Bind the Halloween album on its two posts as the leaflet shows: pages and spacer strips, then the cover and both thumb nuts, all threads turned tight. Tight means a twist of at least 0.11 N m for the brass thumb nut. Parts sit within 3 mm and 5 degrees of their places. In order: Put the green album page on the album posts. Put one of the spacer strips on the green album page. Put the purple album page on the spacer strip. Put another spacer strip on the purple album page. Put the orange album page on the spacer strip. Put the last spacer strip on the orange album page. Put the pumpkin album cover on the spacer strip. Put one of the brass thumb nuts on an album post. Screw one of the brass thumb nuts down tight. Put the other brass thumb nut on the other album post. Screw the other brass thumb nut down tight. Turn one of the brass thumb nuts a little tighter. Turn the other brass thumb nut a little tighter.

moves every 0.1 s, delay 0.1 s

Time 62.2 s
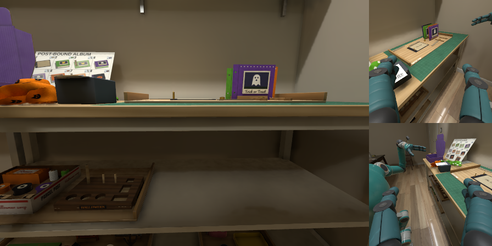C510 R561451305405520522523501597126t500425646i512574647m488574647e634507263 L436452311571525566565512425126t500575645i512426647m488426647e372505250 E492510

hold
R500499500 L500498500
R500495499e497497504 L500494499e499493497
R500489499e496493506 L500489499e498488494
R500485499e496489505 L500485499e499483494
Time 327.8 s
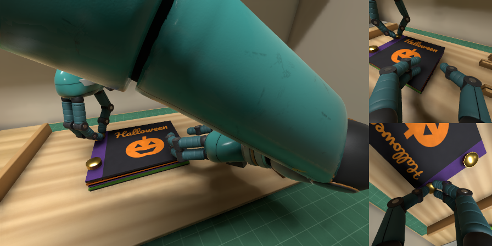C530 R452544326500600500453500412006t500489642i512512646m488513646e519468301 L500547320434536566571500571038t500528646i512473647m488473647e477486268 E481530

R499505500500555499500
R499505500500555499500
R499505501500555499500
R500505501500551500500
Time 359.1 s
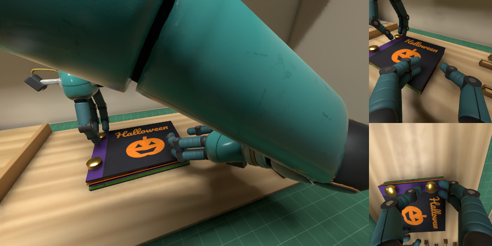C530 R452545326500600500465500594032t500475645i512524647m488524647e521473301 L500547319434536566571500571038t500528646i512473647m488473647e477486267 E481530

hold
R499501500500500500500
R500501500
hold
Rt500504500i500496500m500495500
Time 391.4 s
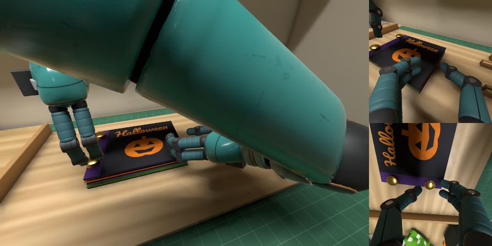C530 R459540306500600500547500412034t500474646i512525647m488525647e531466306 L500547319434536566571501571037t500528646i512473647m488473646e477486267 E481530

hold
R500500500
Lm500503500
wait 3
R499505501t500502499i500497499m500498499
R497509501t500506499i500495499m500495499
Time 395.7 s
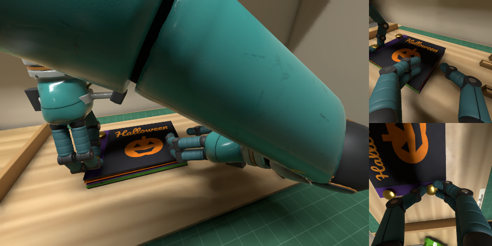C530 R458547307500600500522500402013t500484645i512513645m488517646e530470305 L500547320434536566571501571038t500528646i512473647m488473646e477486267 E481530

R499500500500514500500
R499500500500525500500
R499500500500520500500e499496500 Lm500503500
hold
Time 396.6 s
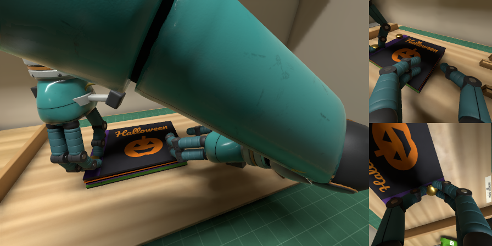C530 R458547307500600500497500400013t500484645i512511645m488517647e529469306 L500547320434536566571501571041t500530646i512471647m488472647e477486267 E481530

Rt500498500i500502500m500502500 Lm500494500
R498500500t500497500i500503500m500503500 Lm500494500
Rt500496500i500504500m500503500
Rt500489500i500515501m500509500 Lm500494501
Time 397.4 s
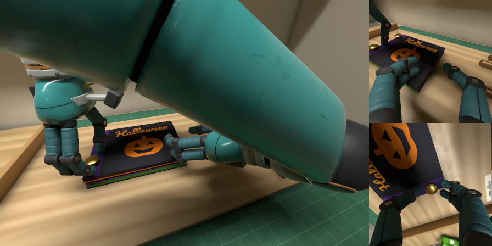C530 R458546307500600500496500400039t500472645i512529646m488527647e529469305 L500547320434536566571500571048t500534646i512467647m488470646e477486267 E481530

R500493500 L500492498m500491502e499489504
R501485500 L500479498m500491502e500476507
R502476502 L500467500m500499500e500463507
R504469503501500501500 L500465500m500504499e502460505
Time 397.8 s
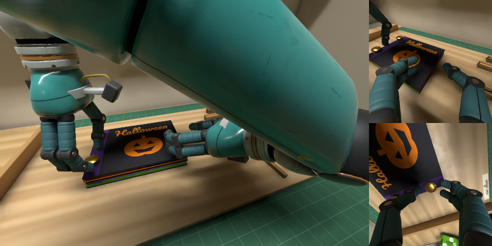C530 R460540310500600500495500400038t500472645i512527646m488527647e533464309 L503539322435537566571500570052t500534646i512467647m488462648e479475272 E481530

R511462507504500504500 L500477500m500505499e502474502
R519456513506500507500
R523453515508500509500
R525454514509500510500
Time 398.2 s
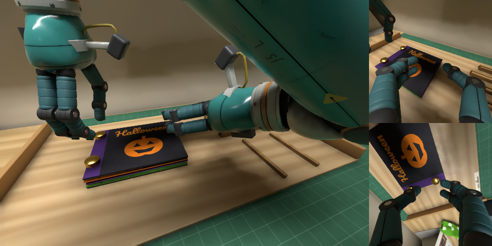C530 R464523311492599508495507400038t500472645i512527646m488527647e544453310 L500532319435538566571500571050t500534646i512467647m488466647e477470270 E481530

R525460511510500511500
R526466509511500512500
R526472507511500512500
R526478506512500513500
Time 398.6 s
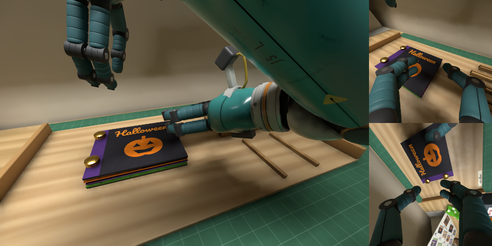C530 R475506315475594524493523403038t500472645i512527646m488527647e565444309 L500532319435537566571500571050t500534646i512467647m488466647e477470270 E481530

R526480504512500513500
R527479504512500513500
R528477504511500513500e548495485
R528476504511500513500e549495481
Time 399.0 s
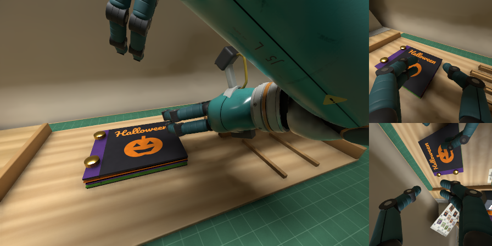C530 R486496317457581541487539409038t500472645i512527646m488527647e587442305 L500532319435537566571500571050t500534646i512467647m488466647e477470270 E481530

R525479504510500511500
R519484503507500508500
R510492502504500504500
R503497501
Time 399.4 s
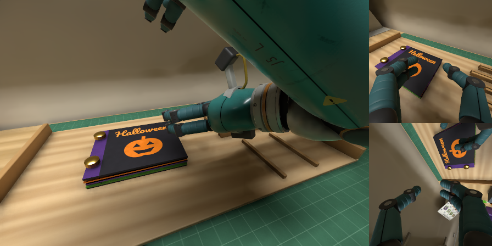C530 R496487319446567551480549415038t500472645i512527646m488527647e601442298 L500533319434537566571500571050t500534646i512467647m488466647e477470270 E481530

hold
hold
L490498494499503497500e486485506
L479495488498507494500e473469510
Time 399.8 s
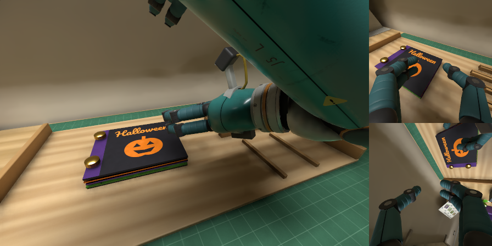C530 R496487319446567551480549415038t500472645i512527646m488527647e601442298 L499532318437539567572499569050t500534646i512467647m488466647e475467271 E481530

L468492484497510491500e463455509
L461491481496512489500e452454506
L456491483496513489500e440462502
L453491488496513488500e432467496
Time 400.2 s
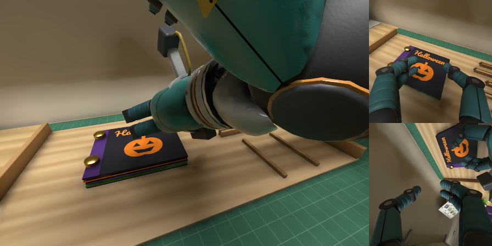C530 R498485322446567551480549415038t500472645i512527646m488527647e603440300 L485527314457550575583490555050t500534646i512467647m488466647e456448277 E481530

L453491493495512488500
L452491494495512489500
L453490494496513488500e416480468
L456491493496514488500
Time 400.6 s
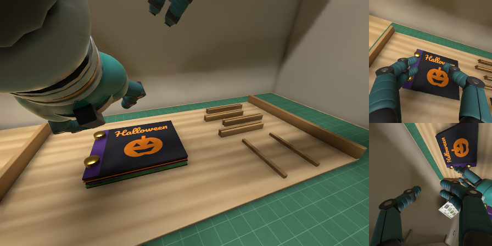C530 R496487319446567551480549415038t500472645i512527646m488527647e601441298 L463525308482561577589477539050t500534646i512467647m488467647e420437265 E481530

L463492490496513488500
L471493487496513489500e435495446
L479495488496511491500e447504450
L485496491497509492500e462508458
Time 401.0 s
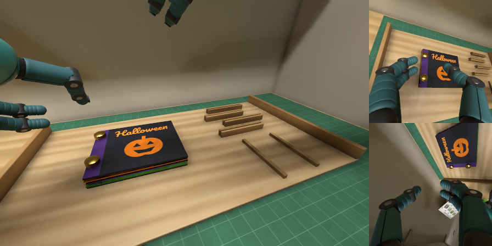C530 R496487319446567551480549415038t500472645i512527646m488527647e601442298 L451522303506566574591465523050t500534646i512467647m488467647e391435243 E481530

L492498495e478505475
hold
L501500501500500500500
hold
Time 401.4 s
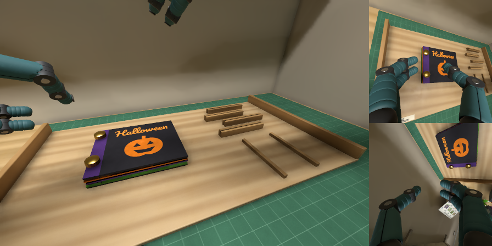C530 R496487319446567551480549415038t500472645i512527646m488527647e601441298 L449521302512567573590462520050t500534646i512467647m488467647e386437237 E481530

hold
hold
hold
hold
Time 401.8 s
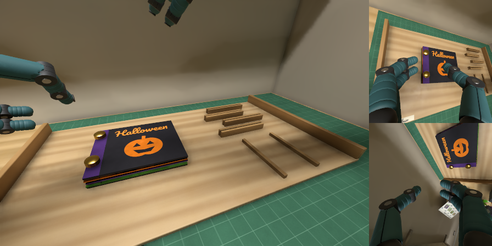C530 R496487319446567551480549415038t500472645i512527646m488527647e601441298 L449521302512567573590462520050t500534646i512467647m488467647e386437237 E481530

hold
hold
hold
hold
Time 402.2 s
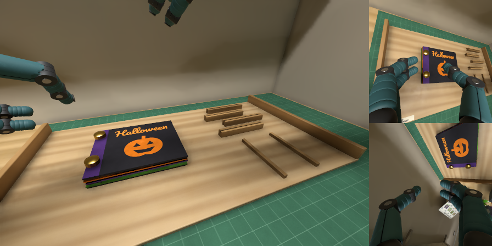C530 R496487319446567551480549415038t500472645i512527646m488527647e601441298 L449521302512567573590462520050t500534646i512467647m488467647e386437237 E481530

done
